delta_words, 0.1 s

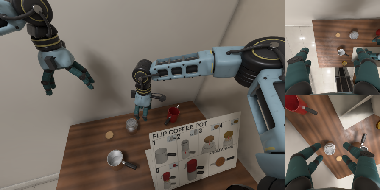R 5 437 341, 1 100 -1, -26 -1 -97, 53, tips 19 -36 131, 19 34 131, -19 34 131, -19 -34 131. L -250 256 317, 0 100 0, 97 0 23, 112, tips 19 66 131, 19 -66 131, -19 -66 131, -19 66 131. Base. Camera 664, 0 69 73, 100 0 0

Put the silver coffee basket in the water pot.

R left 38 down 48 away 18 tipaway 1 tipleft 1 open 18t500492500i500510500m500510500r500490500 L right 0
